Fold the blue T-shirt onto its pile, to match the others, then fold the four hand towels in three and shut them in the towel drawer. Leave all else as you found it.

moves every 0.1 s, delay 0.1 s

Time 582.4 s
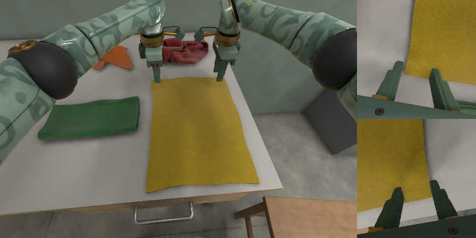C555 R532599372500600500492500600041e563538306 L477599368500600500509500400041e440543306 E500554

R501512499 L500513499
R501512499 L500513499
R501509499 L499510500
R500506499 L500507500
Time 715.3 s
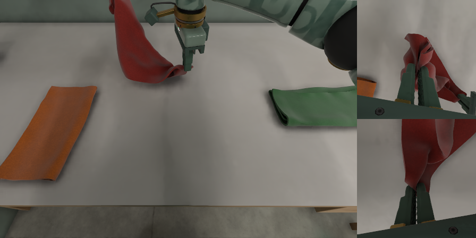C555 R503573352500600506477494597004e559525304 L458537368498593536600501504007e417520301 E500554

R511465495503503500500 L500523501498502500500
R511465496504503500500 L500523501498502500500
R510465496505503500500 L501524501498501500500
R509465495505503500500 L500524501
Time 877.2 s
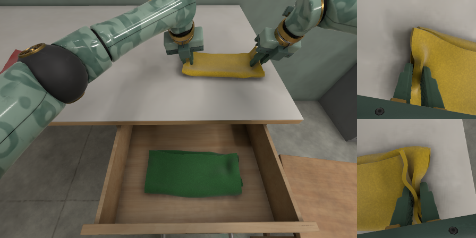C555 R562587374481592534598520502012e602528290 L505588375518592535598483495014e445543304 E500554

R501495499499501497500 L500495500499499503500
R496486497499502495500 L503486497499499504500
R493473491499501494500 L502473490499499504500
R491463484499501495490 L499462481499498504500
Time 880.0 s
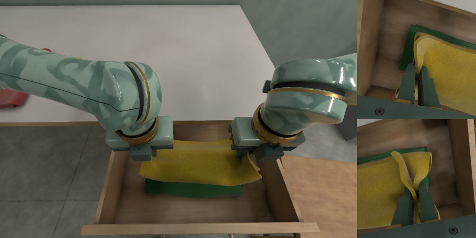C555 R534592291499600508600501499010e603514285 L479593290500600509600500504007e408533299 E500554

R501514498 L499514498
L499504499
hold
hold
R500499500
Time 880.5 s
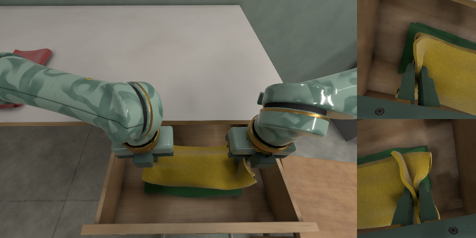C555 R534598290499600508600501499010e602518287 L479598290500600508600499504007e408540299 E500554

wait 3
R501500500 L499500500
R501504500 L499504500
R500509500 L500509500
R500515499 L500515500
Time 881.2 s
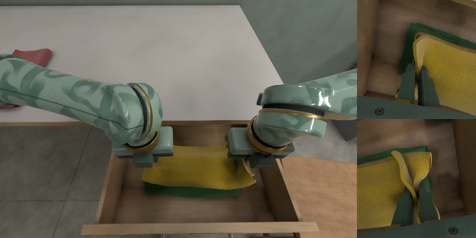C555 R534599291499600508600501499010e602519288 L479599290500600508600499504007e407540299 E500554

R501519499 L499519499
R501521499 L499521499
R501521499 L499522499
R500521499 L500522500e500521496
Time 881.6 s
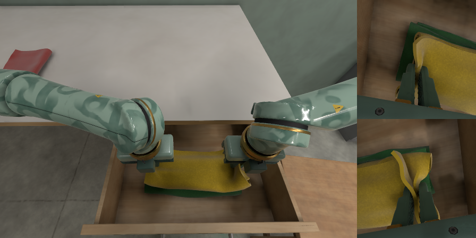C555 R534607291499600508600501499010e601524290 L479608290500600508600499504007e407546298 E500554

R500521499 L499521500e500520496
R501517499 L499517500e500515497
R501512499 L499512500e500510497
R501506500 L500506499500500501500
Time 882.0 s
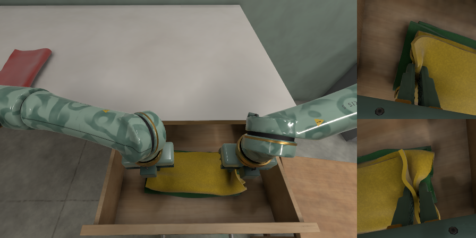C555 R534615290499600508600501499010e599529291 L479616290500600508600499504007e407554297 E500554

L499502499
hold
R500500499
hold
R501500499500499499540 L500500500500500500540
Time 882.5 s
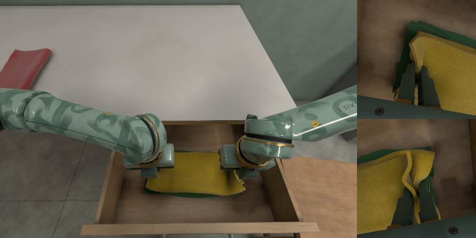C555 R534616291499600508600501499010e599530292 L479617290500600508600500504007e407555296 E500554

R501499500500499499540 L500500500500500500540
R500499500500500499528 L500499499500500500539
L500499499
hold
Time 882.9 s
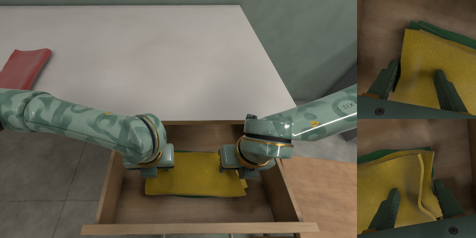C555 R534616291500600508600500499057e599530292 L479617290500600508600500504057e407556296 E500554

hold
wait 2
R507499500 L496499500
R514497500 L493497500
R516490499 L492490499
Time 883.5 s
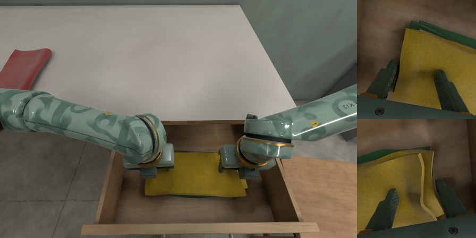C555 R535616291500600508600500499057e600530291 L478617290500600508600500504057e407555296 E500554

R513482499 L494481499
R508473500 L496473500500501500500
R503468500 L498468500
R499467500500501500500 L499466500500501501500
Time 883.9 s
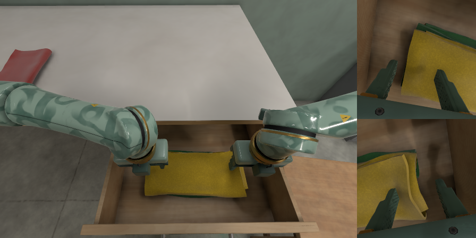C555 R541609291500600508600500499057e606525286 L476610290500600508600499504057e404549296 E500554

R497467501 L499466501
R496468501499501500500 L500467501500501500500e499476501
R495468502499501500500 L500467501e499477500
R494470502 L499469501e499476499
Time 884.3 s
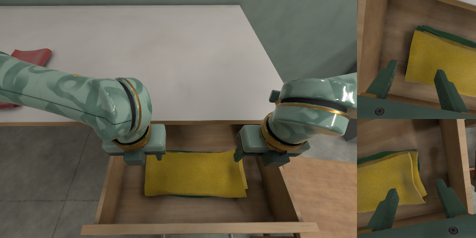C555 R540595291500600508600500498057e608516282 L475595290500600508600500502057e404537298 E500554

R493472502500502500500 L499471502499501501500e499478499
R493474502501505500500 L498473504499505501500e497482498
R492475502501508500500 L497475508499510501500
R491477502500511501500 L495477515499512501500
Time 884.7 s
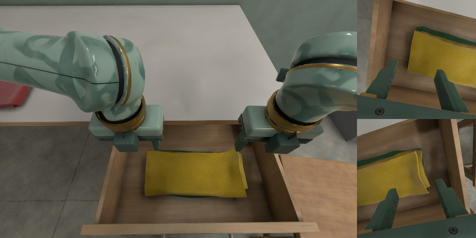C555 R537582292500600509600501494057e606510281 L475582291500600508600500499057e403528297 E500554

R490479501500512501500 L493478520499513501500
R489480502501512501500 L491479524499514501500
R488480502501511501500 L491480525499514501500
R490484502501509501500 L493484521499511501500
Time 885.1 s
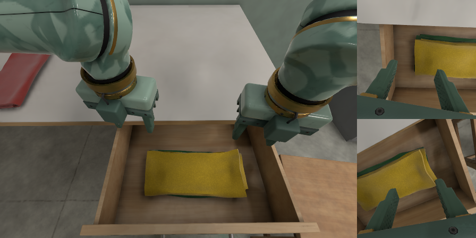C555 R533573293500600509597502477057e603505281 L472573300500600506598501479057e399524295 E500554

R494489501500507501500 L495489514500508501500
R497494500 L498494507
R499498499500501500500
L500499500500500500500
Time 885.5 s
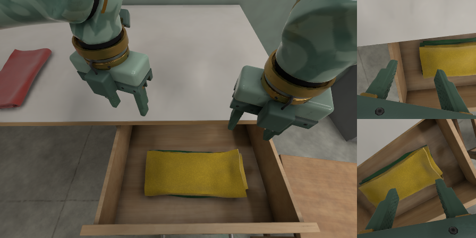C555 R529568293500600510594503467057e601502282 L470568306500600505594502467057e398523294 E500554

hold
R500499500
hold
B500505500
